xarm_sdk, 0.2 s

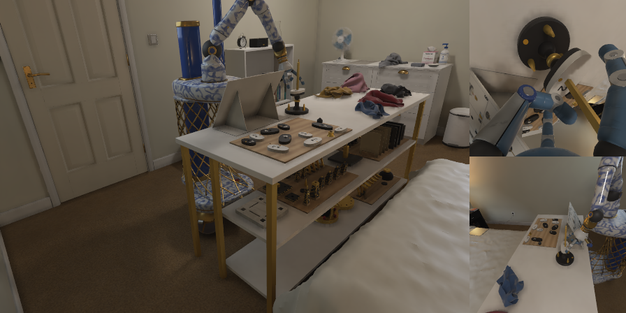R 331 370 910, 39 1 -92, 92 1 39, 109, tips 0 26 97, 70 40 147, -70 40 147. Base. Camera 1458 -1053 1249, -70 59 -40, 66 75 -5
arm.set_servo_cartesian([331.0, 369.7, 910.1, 157.0, -0.3, 90.7])
arm.set_gripper_position(651)
arm.move_thumb(0.0, 26.4, 96.6)
arm.move_index(69.7, 40.0, 146.7)
arm.move_middle(-69.6, 40.4, 146.7)
base.move(0.0, 0.0, 0.0)

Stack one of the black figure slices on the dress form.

arm.set_servo_cartesian([330.0, 366.7, 968.7, 157.1, -0.2, 90.6])
arm.set_gripper_position(653)
arm.move_thumb(0.0, 26.3, 97.0)
arm.move_index(69.7, 39.8, 146.7)
arm.move_middle(-69.9, 40.5, 146.3)
